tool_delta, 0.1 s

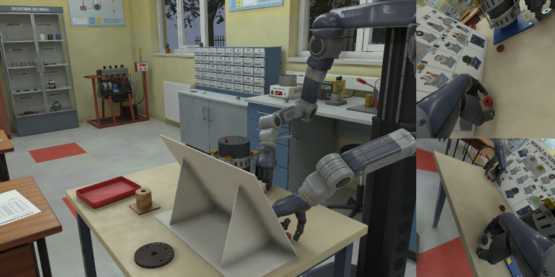R 210 525 1174, 0 100 0, -29 0 -96, 23, tips 15 21 124, 15 73 125, 6 44 74, -10 40 66, -21 39 59. L 200 521 835, 0 100 0, 89 0 -46, 22, tips 15 -21 124, 15 -72 126, 6 -44 74, -10 -40 66, -21 -39 59. Base. Camera 1360, -1 28 96, 100 3 0

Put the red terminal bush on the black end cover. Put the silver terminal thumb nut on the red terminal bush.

R500500500500500500486t500507500i500492500m500500501r500500500l501499500 L500500500500500500485t500492500i500508500m500500500r500500500l500500500 B500500500
